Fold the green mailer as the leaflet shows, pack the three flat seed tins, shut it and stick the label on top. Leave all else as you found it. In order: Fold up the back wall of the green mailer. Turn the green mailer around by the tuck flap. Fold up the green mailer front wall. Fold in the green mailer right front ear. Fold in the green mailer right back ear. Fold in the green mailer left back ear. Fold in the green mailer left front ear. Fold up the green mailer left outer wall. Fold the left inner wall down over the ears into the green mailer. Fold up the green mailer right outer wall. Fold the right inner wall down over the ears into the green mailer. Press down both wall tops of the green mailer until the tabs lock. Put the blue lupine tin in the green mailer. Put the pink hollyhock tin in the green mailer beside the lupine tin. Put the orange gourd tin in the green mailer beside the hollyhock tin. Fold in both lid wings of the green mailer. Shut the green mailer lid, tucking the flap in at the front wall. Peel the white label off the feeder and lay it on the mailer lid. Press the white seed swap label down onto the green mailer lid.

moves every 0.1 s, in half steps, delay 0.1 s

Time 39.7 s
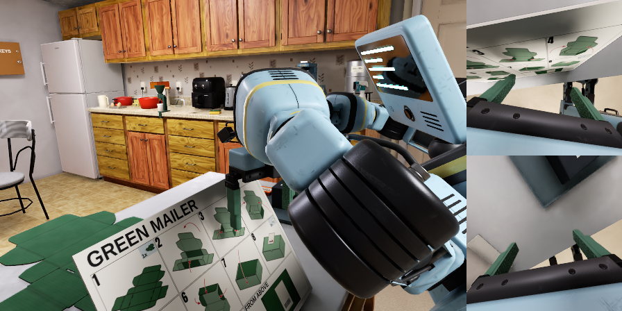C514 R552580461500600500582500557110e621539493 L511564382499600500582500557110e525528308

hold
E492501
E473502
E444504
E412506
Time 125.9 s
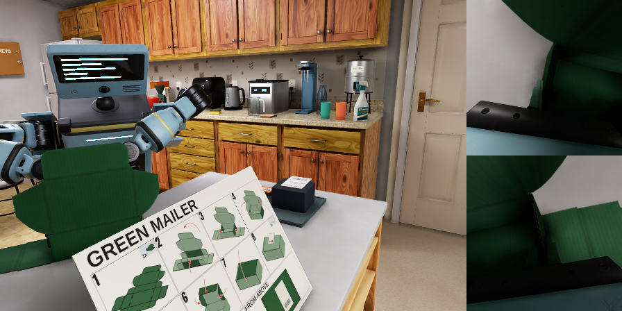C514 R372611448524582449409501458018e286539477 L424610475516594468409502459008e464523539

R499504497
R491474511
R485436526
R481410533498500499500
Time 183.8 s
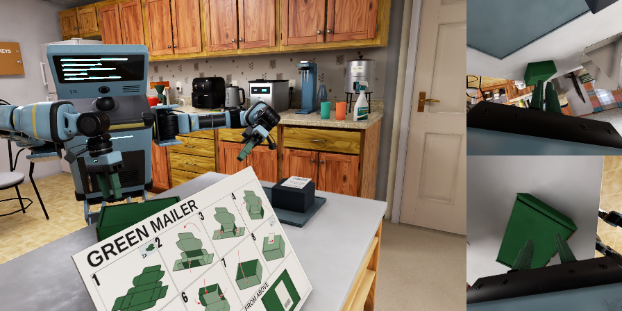C514 R407584466513599491411515544042e323526480 L506575527451559436538449423021e504553632

R478486460477450514500 L609514545479488458500
R478486460477450514500e489484504 L611520541477486457500e482512542
R478486460475450513500 L610524538477486457500
R478486460475450513500 L610526538477486457500
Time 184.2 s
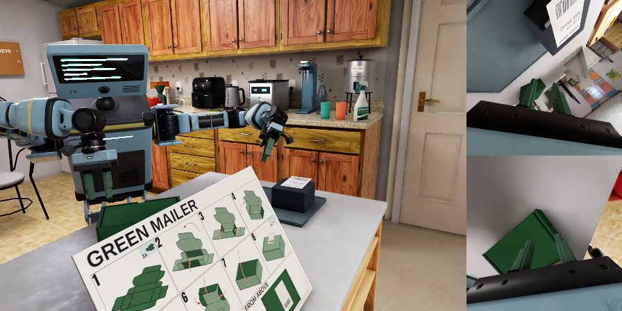C514 R402581458509597476401510505042e321523480 L530579536476558422525426438030e500555641

R478486460475448513500 L610530534479486458500
R481488464475452513500 L608536527478488460500
R488494477485472509500 L601550508482490466500
R497498492497490503500 L587558494486490472500
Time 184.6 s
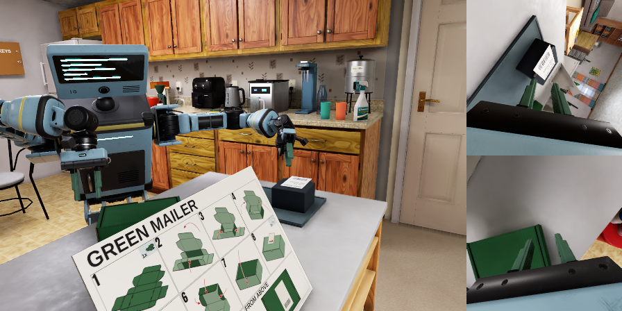C514 R398578451510593464404500472042e316522480 L553587541498547412507412453030e499556643

L551540492492494483500
L517516496
hold
hold
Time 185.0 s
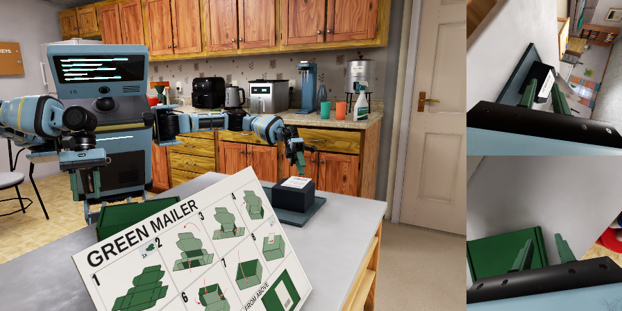C514 R398578450511593464404500472042e316522480 L560592540504544410502410456030e501556639

hold
hold
L488504473
L474508450500502500500
L473508447
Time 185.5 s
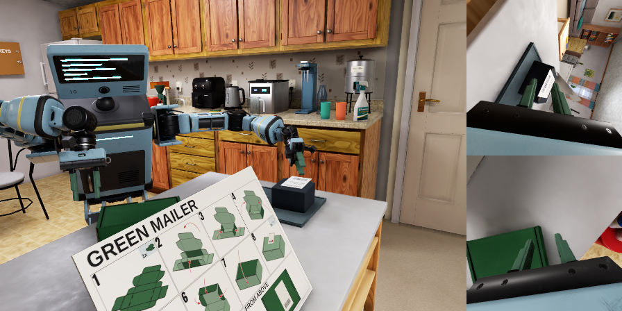C514 R398578451511593464404500472042e316522480 L558593536503544410502410456030e502556637

L480506461
L490504478
hold
hold
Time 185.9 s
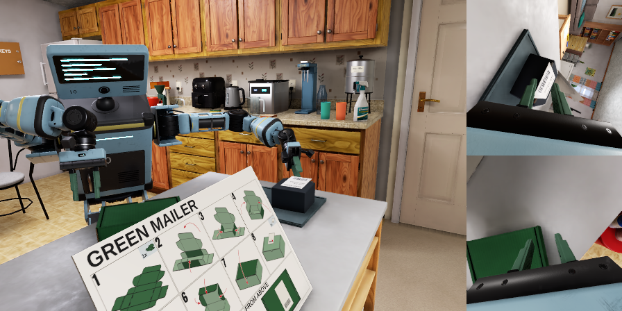C514 R398578450511593464404500472042e316522480 L554594529503544410502410456030e503556635

L500500500500500500470
hold
hold
hold
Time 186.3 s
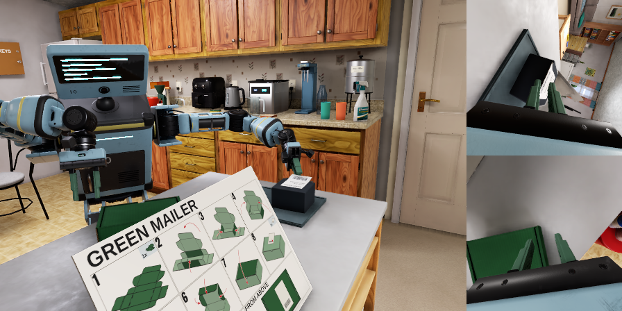C514 R398578450511593464404500472042e316522480 L554594529503544410502410456004e503556635

hold
hold
L500512504
hold
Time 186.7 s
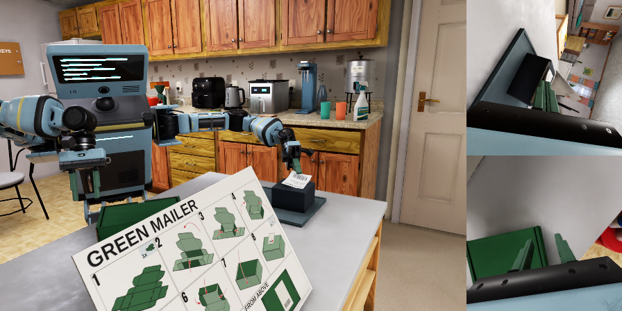C514 R398578450511593464404500472042e316522480 L554592528503542409501409458000e503556635

L500508504
L498486499
L495460496
L493440491
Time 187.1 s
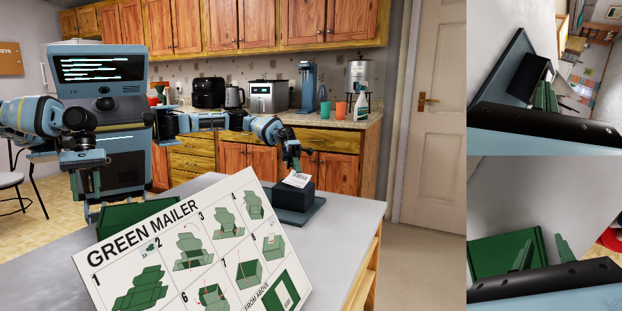C514 R398578450511593464404500472042e316522480 L554588528503543410502410457000e503555635

L490436487502502501500
L489438485
L489444485
L494466489
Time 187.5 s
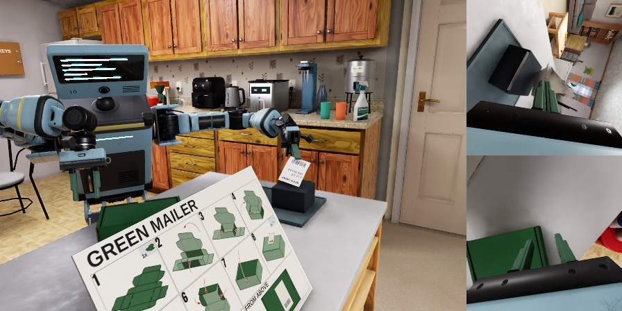C514 R398578450511593464404500472042e316522480 L552575525502545411501410455000e503554634

L498488495
hold
hold
hold
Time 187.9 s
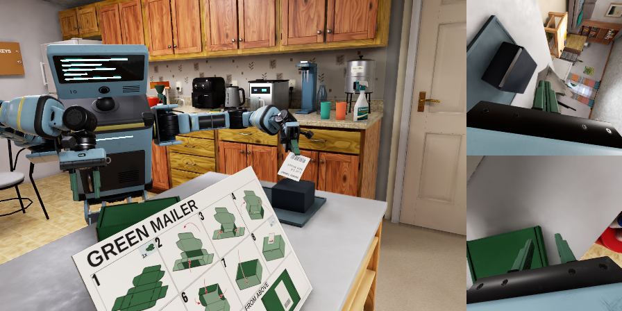C514 R398578450511593464404500472042e316522480 L552574525502545411501410455000e503554634

hold
L499500502
hold
hold
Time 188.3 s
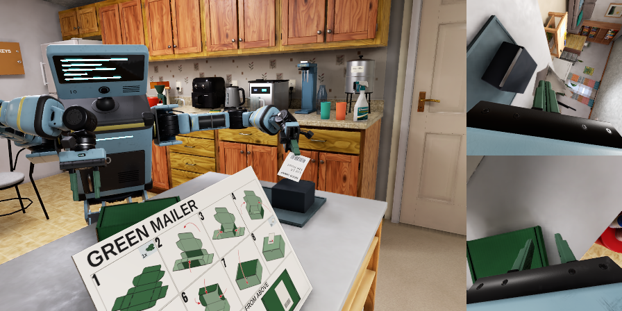C514 R398578450511593464404500472042e316522480 L552574525502545411501410455000e503554634

hold
L461500485501494498500
L420498472502488496500
L405494468502486496500
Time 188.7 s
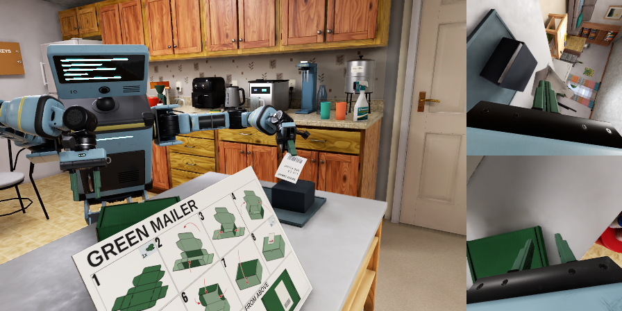C514 R398578450511593464404500472042e316522480 L544574522507545411502411455000e502554637

L407496469502486496500
L409498468502486496500
L411498469502488496500
L411498469502488496500
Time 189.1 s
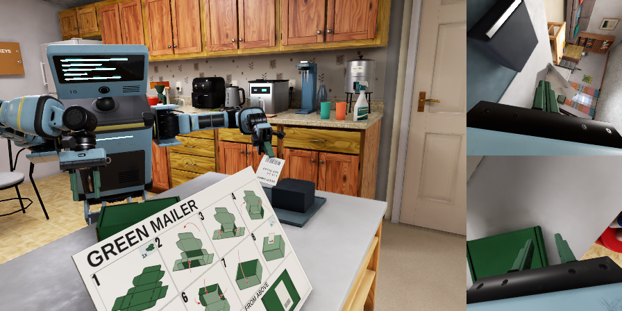C514 R398578450511593464404500472042e316522480 L524573515519546413504412453000e501554639

L409498468503486497500
L408498467503484497500
L406496466502484496500
L408496467502484496500
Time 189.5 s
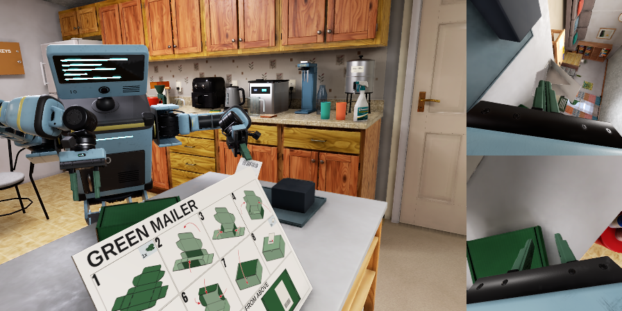C514 R398578450511593464404500472042e316522480 L504572509530547417506412452000e505553629

L408496467504484495500
L407498469504484495500e514492386
L405500468504484495500e508490375
L405498468502484494500e497490364
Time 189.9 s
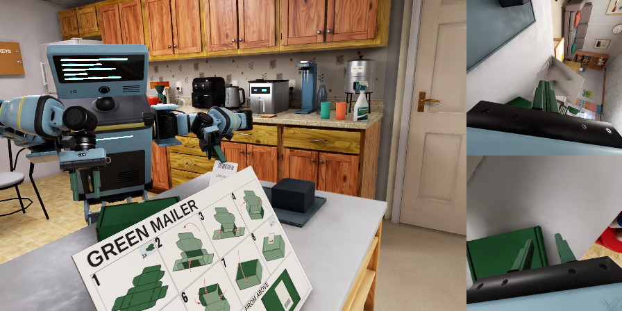C514 R398578450511593464404500472042e316522480 L484571502542547422508413452000e508552605

L407498469504484495500e482482355
L407496469504484495500e467476353
L406498471504484495500e453478356
L404500470504484495500e434464359
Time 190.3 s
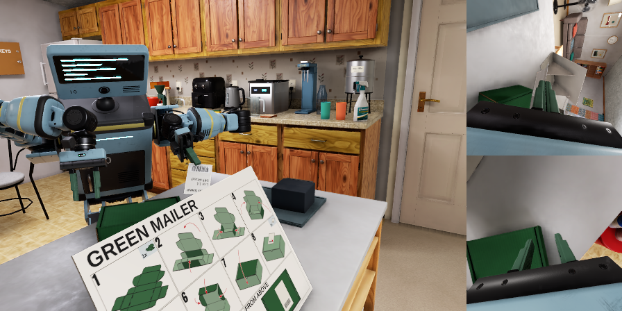C514 R398578450511593464404500472042e316522480 L464571495552547429511414451000e501548574

L404498470502484494500e418440371
L403496472502484494500e405426386
L403494472503484497500e394420402
L406498471503486497500e385426418
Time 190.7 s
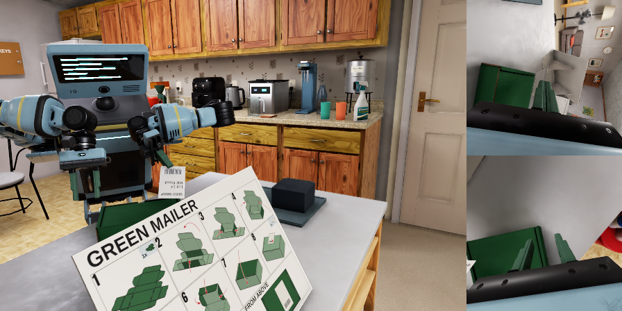C514 R398578450511593464404500472042e316522480 L443570489562546437514414451000e481533548

L406498471504486495500e375432431
L403496472504484495500e365432444
L405496472503484497500e363440459
L431496477501490498500e402466475
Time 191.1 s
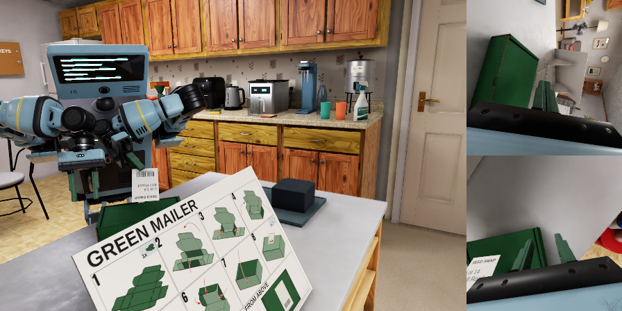C514 R397578450512593466405501470042e315523480 L423569483570545444516414451000e453519536

L472500490503492497500e451488488
L498502499
R500500500497502501500
hold
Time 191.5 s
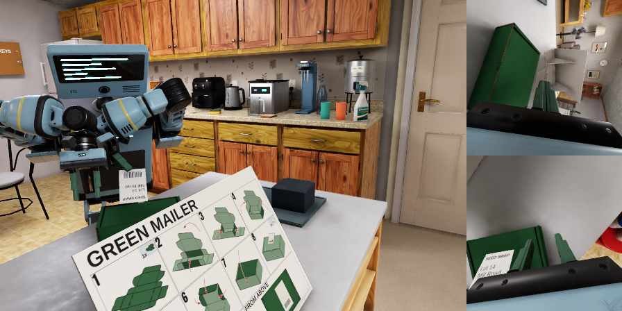C514 R398578451511593464404500472042e316522480 L419569481572545447516415450000e447517535

hold
hold
hold
L503498499
hold
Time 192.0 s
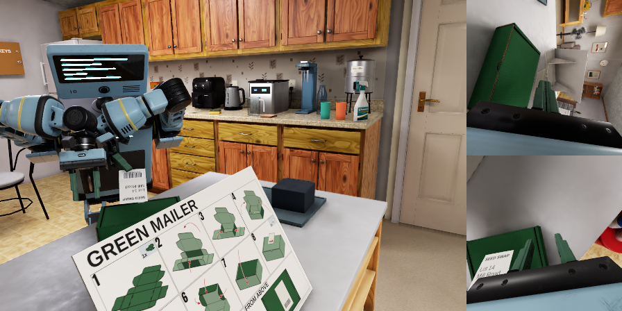C514 R398578451511593464404500472042e316522480 L419569481572545447516415450000e447517535

hold
hold
R511498494510500502500 L499504502e495494502
R522498490519500506500 L498512504e490492502
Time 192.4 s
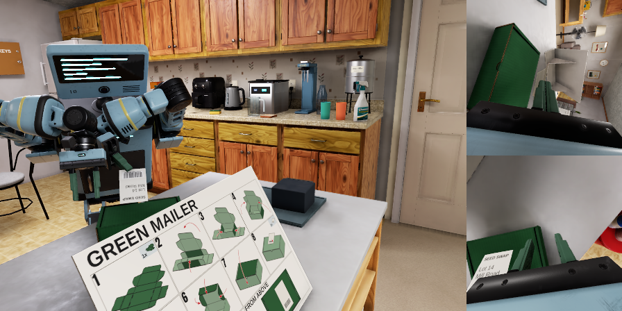C514 R399578450510594466404500472042e317522480 L419569481572545447516415450000e447517535

R537502496523500508500 L498528499500504500500e489494500
R551506507521500507500 L501544494500506500500e490506493
R564504519520502504500 L496556494
R562512522515500504500 L501556498
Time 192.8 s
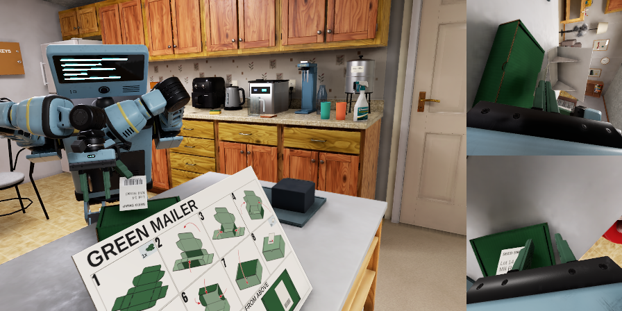C514 R409579451506598482404500472042e331526481 L419577481571545445515415450000e445518534

R561516524511500505500 L499554502500502500500
R561520526507500503500 L499552502
R558526527 L501544503
R551532524 L499534502
